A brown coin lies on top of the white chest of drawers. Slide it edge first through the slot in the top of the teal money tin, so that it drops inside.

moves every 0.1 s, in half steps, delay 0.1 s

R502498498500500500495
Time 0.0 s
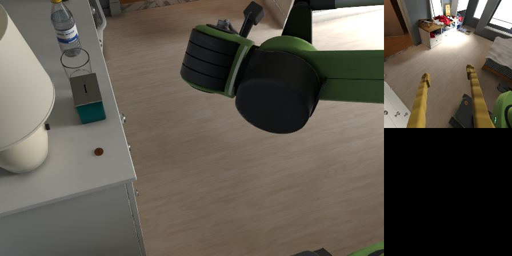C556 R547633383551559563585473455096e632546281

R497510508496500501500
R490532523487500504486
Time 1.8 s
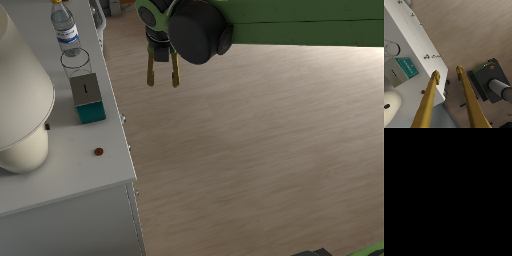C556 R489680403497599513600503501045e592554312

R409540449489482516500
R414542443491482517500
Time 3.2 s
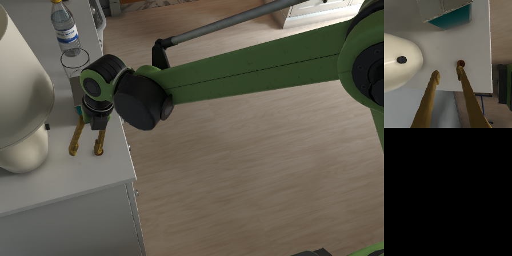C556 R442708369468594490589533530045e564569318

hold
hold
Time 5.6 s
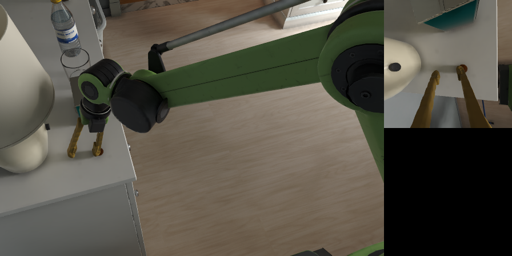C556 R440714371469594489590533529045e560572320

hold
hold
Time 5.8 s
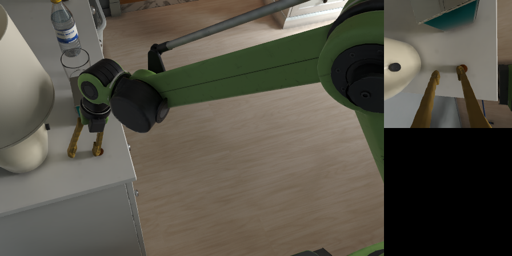C556 R440713371469594489590533530045e560572320

hold
hold
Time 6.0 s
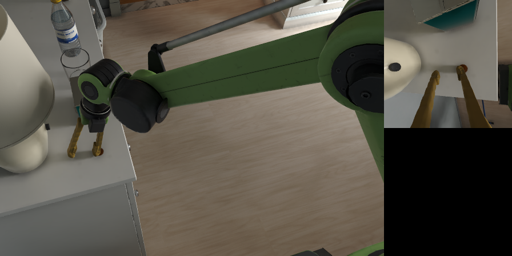C556 R440713371469594489590533530045e560572320

hold
R500500498
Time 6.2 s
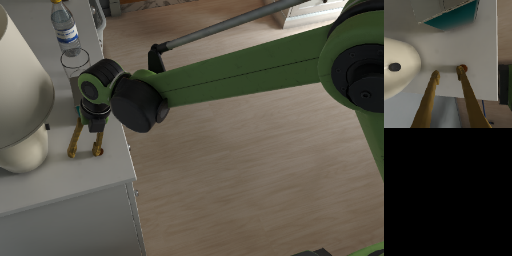C556 R440713371469594489590533530045e560572320

R502502498
R510502502
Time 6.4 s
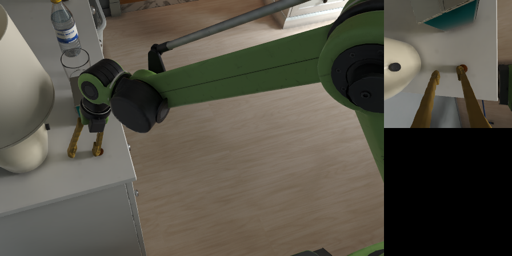C556 R440714371469594489590533530045e560572320

R522502504
R533502508
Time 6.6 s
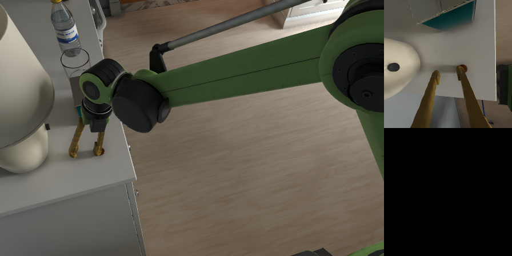C556 R441714371469594489590533530044e561572320

R539502510
R542502513
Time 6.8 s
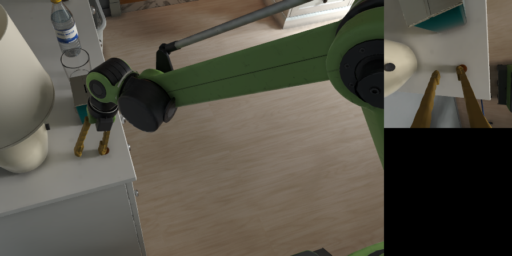C556 R445714372469594489590533530044e563571320

R542502513
R542502513
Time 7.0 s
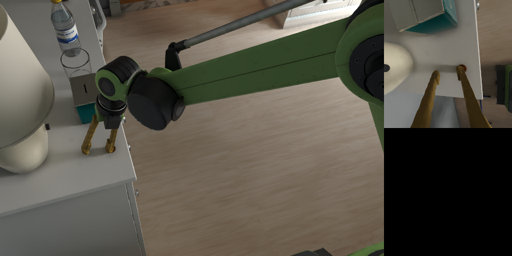C556 R449714374468594489589533530044e565570321

R540502513
R533502509
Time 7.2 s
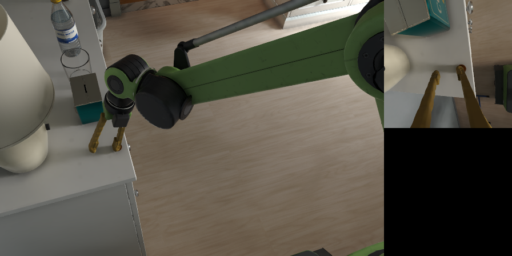C556 R454714375468594489589534530044e567568321

R523502506
R514502502
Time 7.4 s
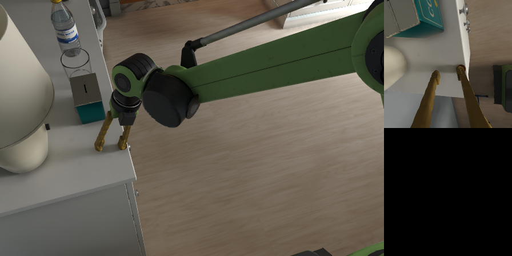C556 R457714376468594489589534530044e569568321

hold
hold
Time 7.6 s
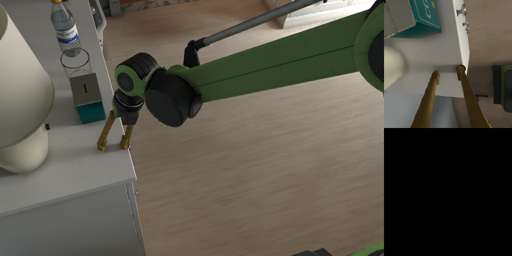C556 R458714377468594489590533530044e570567321

hold
hold
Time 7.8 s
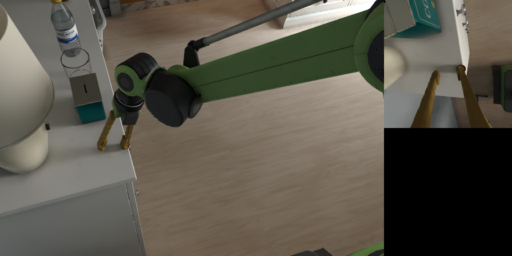C556 R458714377469594489590533530045e570567321

R502502500
R504502501
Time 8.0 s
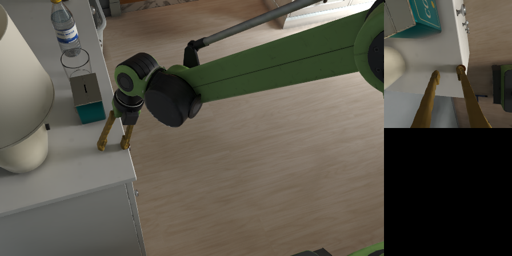C556 R458714377469594489590533530045e570567321

hold
R502500498
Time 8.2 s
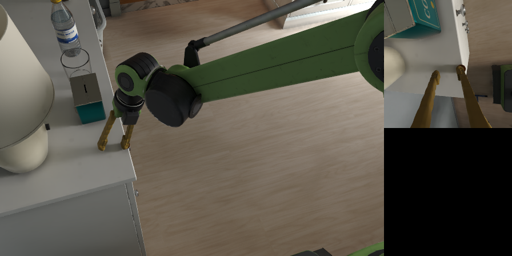C556 R458714377469594489590533530044e570567321

R502490498499500506500
R506480501498500514500
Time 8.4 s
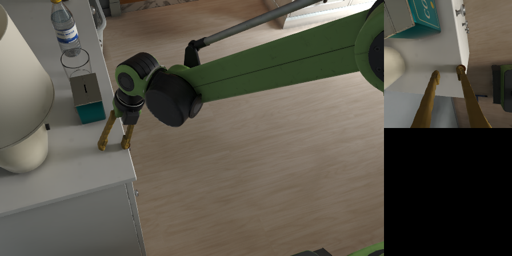C556 R458713377468594489589534530045e570567321

R521478506494500521500
R535484510492500525500
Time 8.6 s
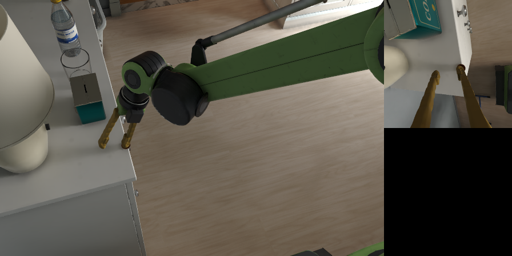C556 R459711377463592488587539529045e572566321

R543494511489500529500
R539504508489500529500
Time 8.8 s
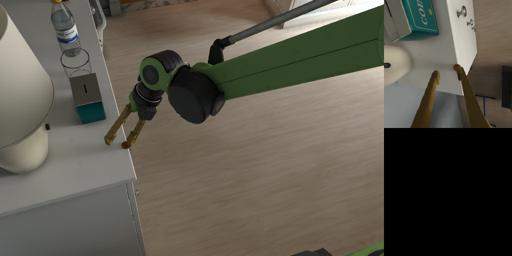C556 R463710379453587484583549527045e576564322

R525506506491500529500
R512504504491500529500
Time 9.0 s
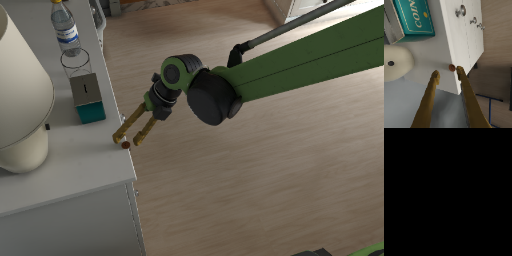C556 R467711380444581481577559525045e579564325

R506504501491500527500
R504506501491500527500
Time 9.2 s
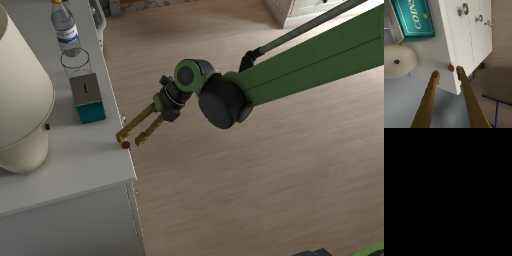C556 R468712380435573479570568523045e579565328

R504506499491500529500
R504506501489500529500
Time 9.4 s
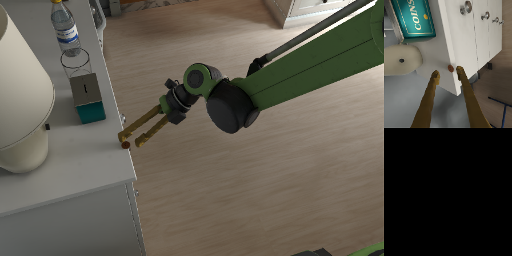C556 R469712381428565477562576521045e578567332

R500506500489498529500
R494506497492498525500
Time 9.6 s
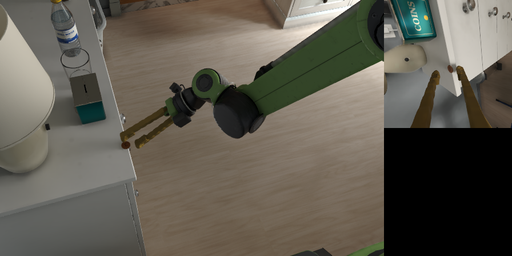C556 R469713381421556474553583517045e577570336

R491506494495500515500
R491504492
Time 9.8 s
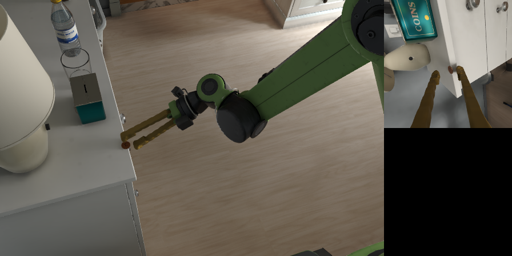C556 R468714381417548473546588515045e575574341

R495502495
hold
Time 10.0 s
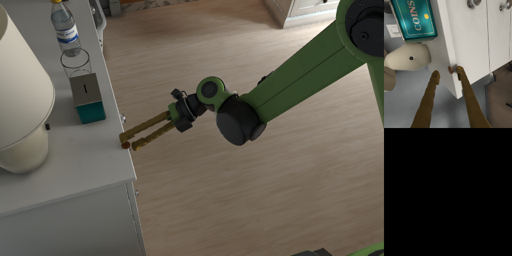C556 R467715380416547473545588515045e573575342

hold
hold
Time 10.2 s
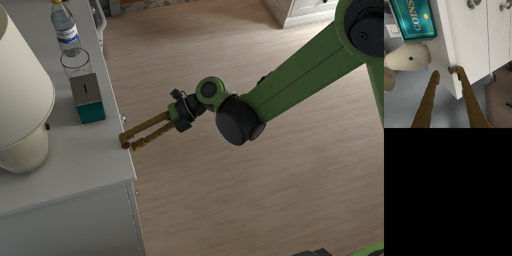C556 R467715380416547473545588515045e573576342

hold
R498500500500500502489
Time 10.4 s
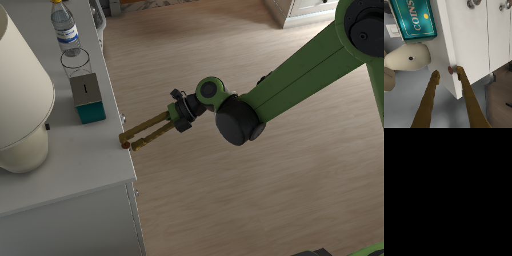C556 R467715380416547473545588515045e573575342

R496500499500498502460
R498500500500498500460
